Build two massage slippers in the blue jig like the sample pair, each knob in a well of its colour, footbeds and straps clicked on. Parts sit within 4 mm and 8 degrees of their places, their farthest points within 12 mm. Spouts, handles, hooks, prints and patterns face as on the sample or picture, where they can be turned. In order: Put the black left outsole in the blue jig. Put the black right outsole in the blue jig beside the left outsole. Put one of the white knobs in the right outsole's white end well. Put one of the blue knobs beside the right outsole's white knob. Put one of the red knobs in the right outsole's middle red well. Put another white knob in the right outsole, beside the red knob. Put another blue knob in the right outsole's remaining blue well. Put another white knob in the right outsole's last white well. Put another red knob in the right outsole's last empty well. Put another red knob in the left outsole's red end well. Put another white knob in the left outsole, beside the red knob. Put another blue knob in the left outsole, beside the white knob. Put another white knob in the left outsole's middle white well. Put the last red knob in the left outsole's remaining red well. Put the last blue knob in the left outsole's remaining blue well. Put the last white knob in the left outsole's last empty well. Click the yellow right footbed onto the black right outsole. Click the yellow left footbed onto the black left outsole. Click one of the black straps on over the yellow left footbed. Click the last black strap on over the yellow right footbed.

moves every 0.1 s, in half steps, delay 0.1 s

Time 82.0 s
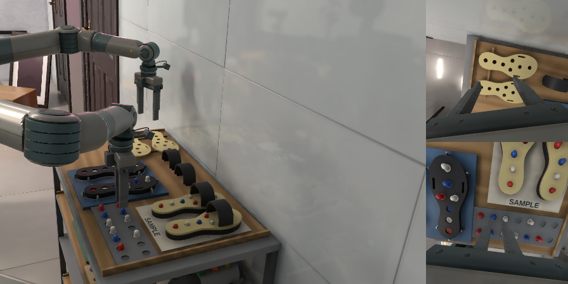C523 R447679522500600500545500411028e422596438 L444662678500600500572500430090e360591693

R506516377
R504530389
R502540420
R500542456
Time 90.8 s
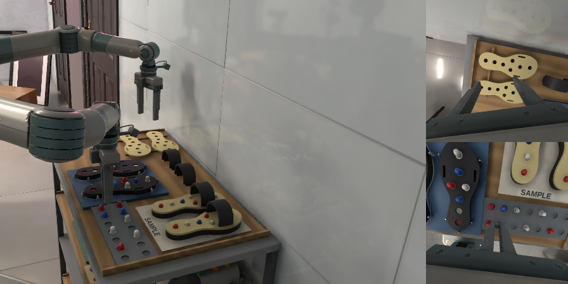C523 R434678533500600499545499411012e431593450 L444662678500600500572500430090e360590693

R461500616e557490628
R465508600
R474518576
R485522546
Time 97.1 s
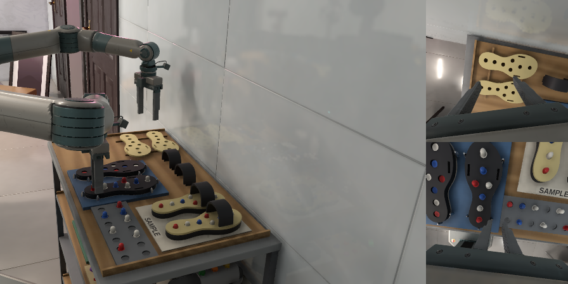C523 R428677537500600500545500411028e432593451 L444662678500600500572500430090e360590693

R560500384
R560500384
R560502384
R560502384
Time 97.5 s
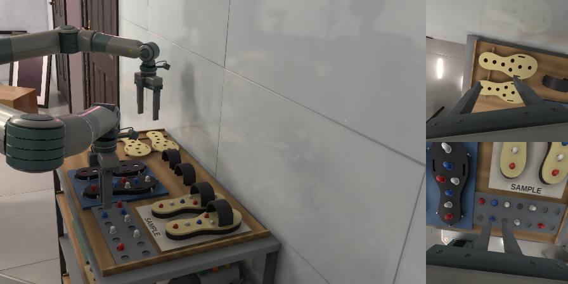C523 R439677517500600501545501411028e417596433 L444662678500600500572500430090e360591693

R560506384
R557512387
R549530400
R539544420
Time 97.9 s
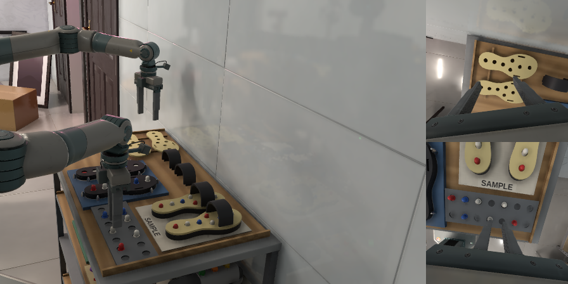C523 R450679496499600501545501411028e406600422 L444662678500600500572500430090e360591693

R524550451
R510544478
R501528496
hold
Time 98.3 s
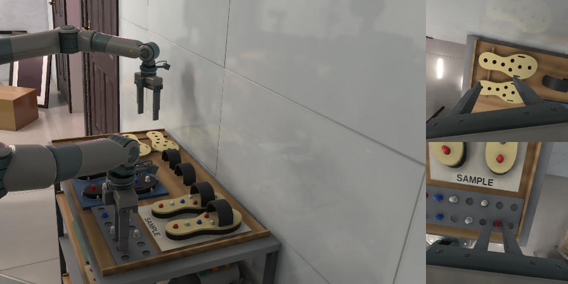C523 R454687488499600500545500411028e404602421 L444662678500600500572500430090e360591693

hold
hold
R498496501500500500472
hold
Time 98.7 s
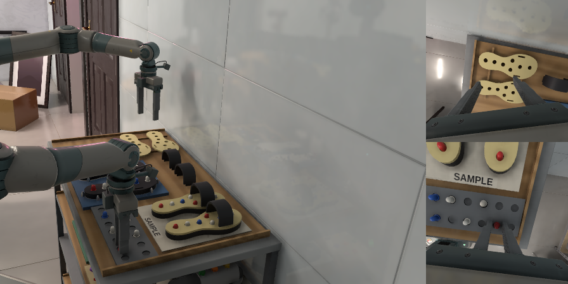C523 R454688488500600500545500411028e404602421 L444662678500600500572500430090e360591693

hold
hold
R498494501
R498474501
R494450507
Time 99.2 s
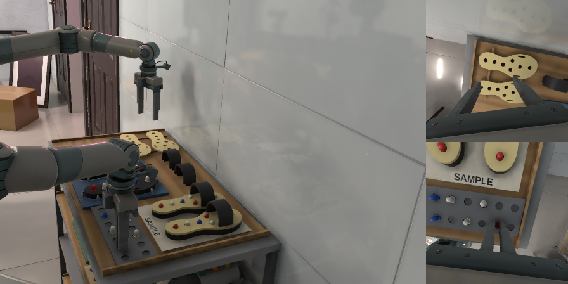C523 R454688488500600500545500411012e404602421 L444662678500600500572500430090e360591693

R480438534
R465442565e527480522
R449460594e549476539
R442476608e564476553
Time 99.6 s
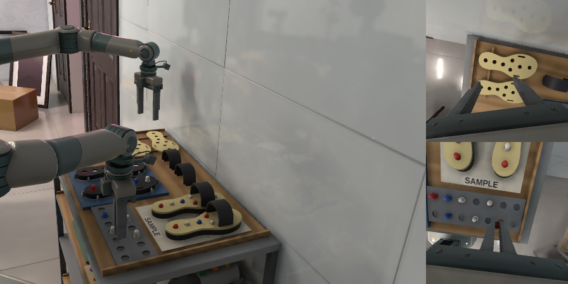C523 R451679493500600500545500411012e405600422 L444662678500600500572500430090e360591693

R436490615e571476564
R435496619
R435498619
R435498619
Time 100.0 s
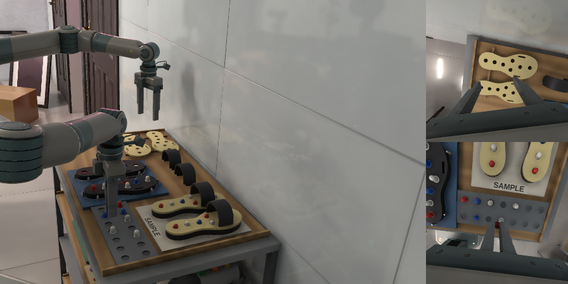C523 R440677515500600499545499411012e421595436 L444662678500600500572500430090e360591693

R435498619e582480608
R435498621e580480620
R435498621e576482628
R435498621e570486634
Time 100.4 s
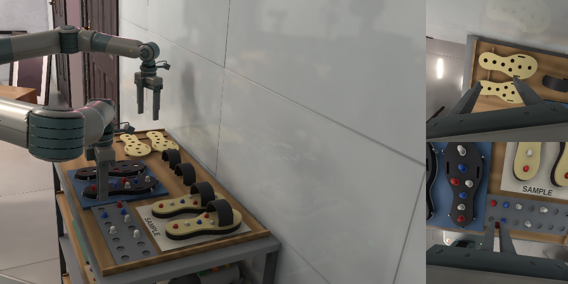C523 R429677536500600499545499411012e435591456 L444662678500600500572500430090e360591693

R435496619e562490642
R433498618e553492650
R433498618e543496656
R435498619e533498655
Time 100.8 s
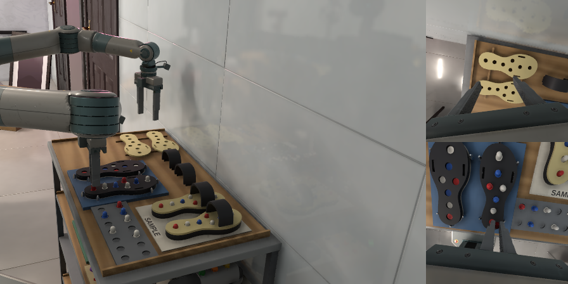C523 R419677555500600499545499411012e443590476 L444662678500600500572500430090e360591693

R436500617e523502654
R439506614e511506651
R448518595
R459530570
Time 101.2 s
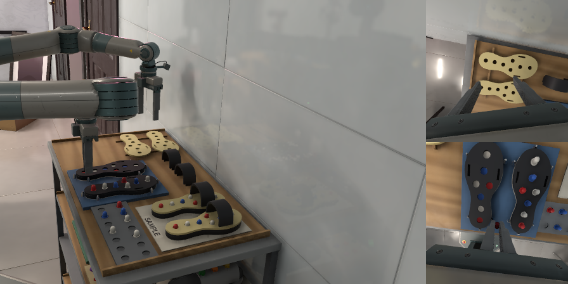C523 R407677578500600499545499411012e448590509 L444662678500600500572500430090e360591693

R476532539
R489526516
hold
R499506498
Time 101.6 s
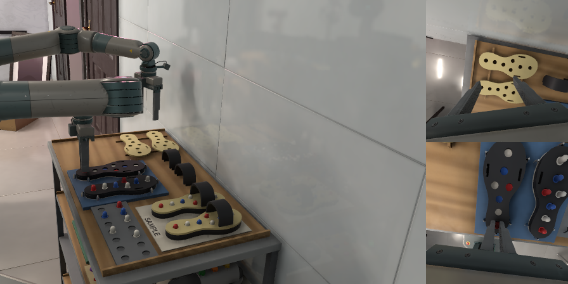C523 R403682585500600500545500411012e448593516 L444662679500600500572500430090e359591693

hold
R498500499
hold
R498500499500500500516
hold
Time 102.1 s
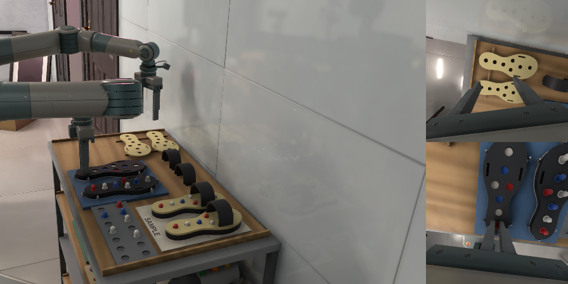C523 R403683585500600500545500411012e448594516 L444662678500600500572500430090e359591693

hold
hold
R499496498
R499478496
R503462488
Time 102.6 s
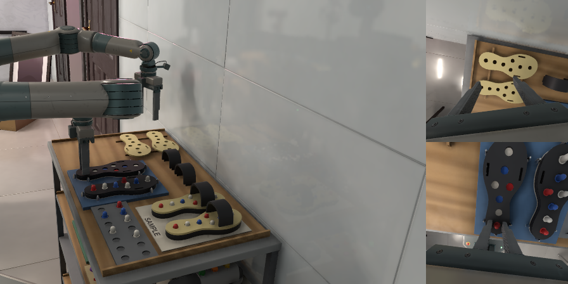C523 R403683585500600500545500411028e448593516 L444662678500600500572500430090e359591693

R519460462
R535470429e500480406
R549486402e495490372
R557494387e487498355
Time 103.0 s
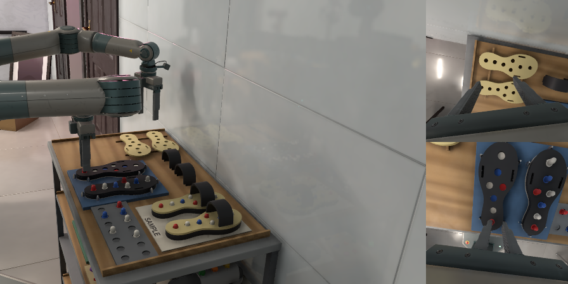C523 R406677579500600500545500411028e448590508 L444662679500600500572500430090e359591693

R559502381e477506346
R559502381e468508348
R559502381e458510353
R559500381e449510357
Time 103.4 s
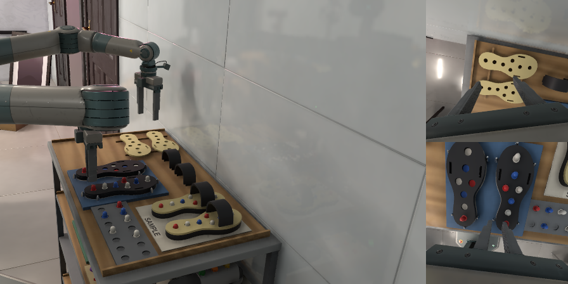C523 R418677557500600501545501411028e442590474 L444662678500600500572500430090e360591693

R559502381e441514363
R559502381e435514371
R558502383
R558502383
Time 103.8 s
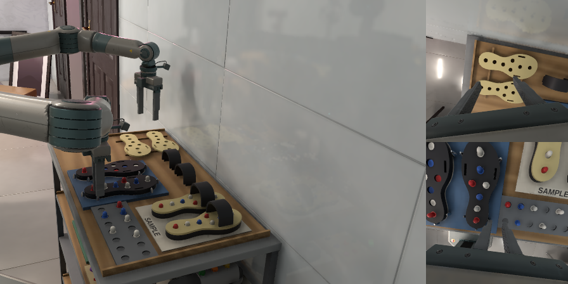C523 R429678536499600501545501411028e431593449 L444662678500600500572500430090e360590693

R558504383
R557510385
R550524398
R540538418
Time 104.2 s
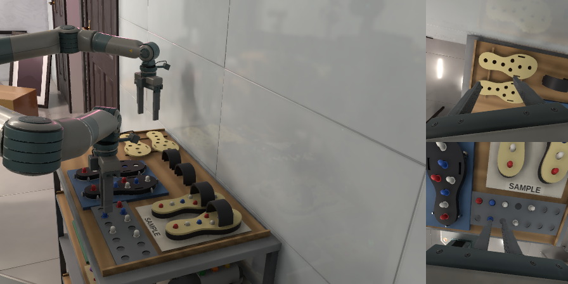C523 R439679515499600501545501411028e417597432 L444662678500600500572500430090e360591693

R525546449
R511542476
R502526494
hold
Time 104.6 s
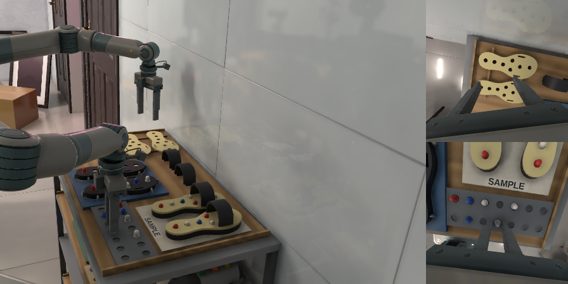C523 R444687507499600500545500411028e414600429 L444662678500600500572500430090e360591693

R498500501
hold
hold
R498498501500500500472
hold
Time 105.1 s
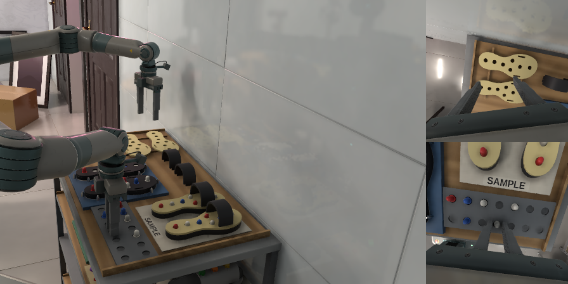C523 R444688507500600500545500411028e414600429 L444662678500600500572500430090e360591693

hold
hold
R498484501
R498458501
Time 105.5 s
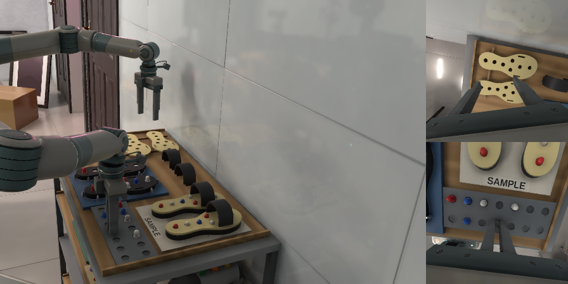C523 R444688507500600500545500411012e414600429 L444662678500600500572500430090e360591693

R490438520e508478509
R478432550e529470529
R464446583e555468555
R454466610e576470584
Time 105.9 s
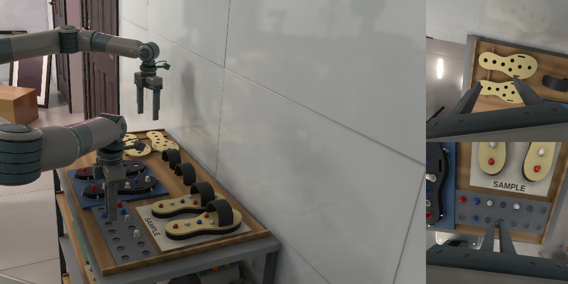C523 R441677514500600500545500411012e418596433 L444662678500600500572500430090e360591693

R449482623e585474603
R445494628e586476616
R444496630e582478629
R444498630
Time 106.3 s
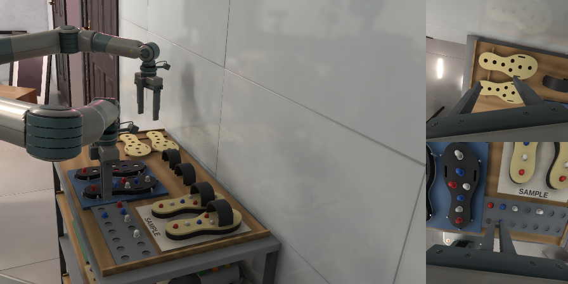C523 R432676536500600499545499411012e432591452 L444662678500600500572500430090e360591693

R444498630
R444498630
R445498630e550490653
R446498630e539490655
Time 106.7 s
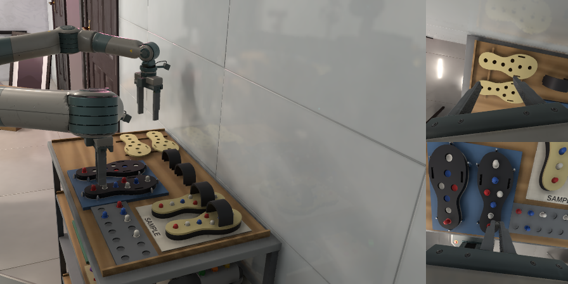C523 R424675555500600499545499411012e441589472 L444662678500600500572500430090e360591693

R444500630
R445502628
R450512617
R461528593
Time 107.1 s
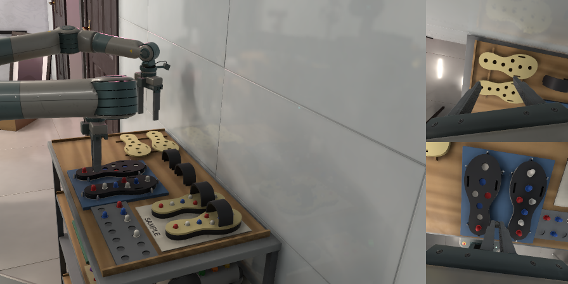C523 R415676578500600499545499411012e447588500 L444662678500600500572500430090e360591693

R472538561
R485534529e499522541
R493524509
hold
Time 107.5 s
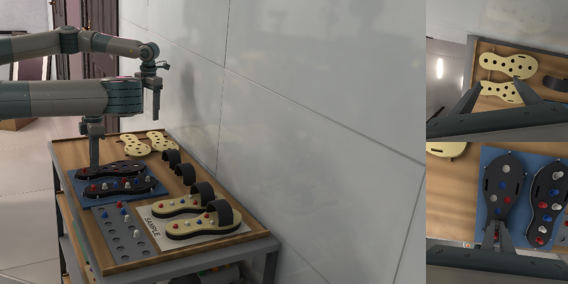C523 R410682589500600500545500411012e448592515 L444662679500600500572500430090e360591693

hold
hold
hold
hold
R500500500500500500516
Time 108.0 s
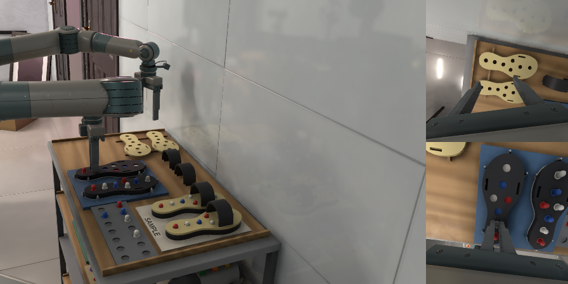C523 R410683589500600500545500411012e448593516 L444662678500600500572500430090e359591693

hold
hold
hold
R499494498
R499476498
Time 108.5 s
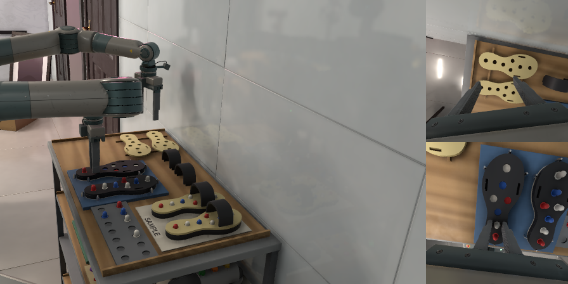C523 R411683589500600500545500411028e448593516 L444662678500600500572500430090e359591693

R500458492
R510454465
R522462431
R534476404
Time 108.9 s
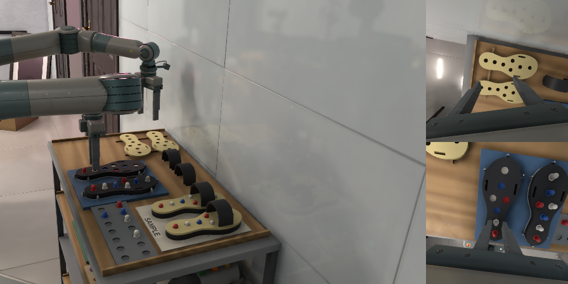C523 R411678587500600500545500411028e448590513 L444662679500600500572500430090e359591693

R538488388e491492369
R540494380
R540496380
R540500380
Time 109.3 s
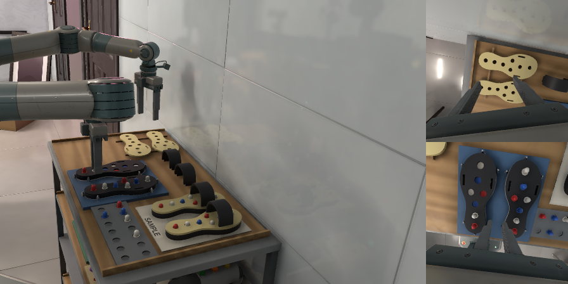C523 R419675566500600501545501411028e445588484 L444662678500600500572500430090e360591693

R542500381e458512361
R542500381e450510367
R540500380e442510373
R539508384e438518381
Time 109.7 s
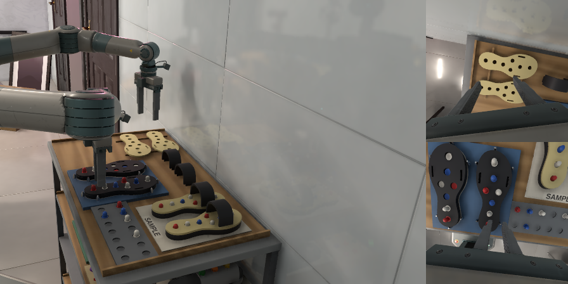C523 R427675545499600501545501411028e436590460 L444662678500600500572500430090e360591693

R537520390e438524395
R528542415
R518560443
R508562473
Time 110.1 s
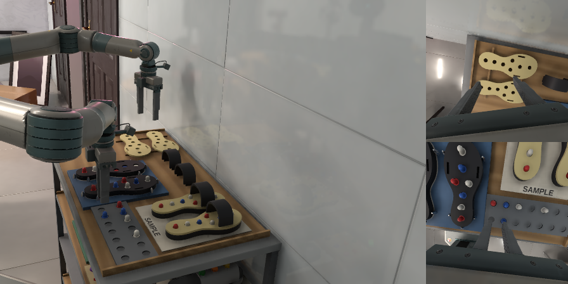C523 R433680528499600501545501411028e427595444 L444662678500600500572500430090e360591693

R503548490499500498500
R500526500
R498510501
hold
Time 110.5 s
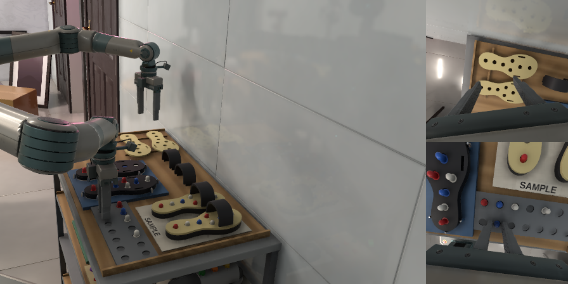C523 R434688525500600500545500411028e427598443 L444662678500600500572500430090e360591693

hold
hold
R498498501500500500472
hold
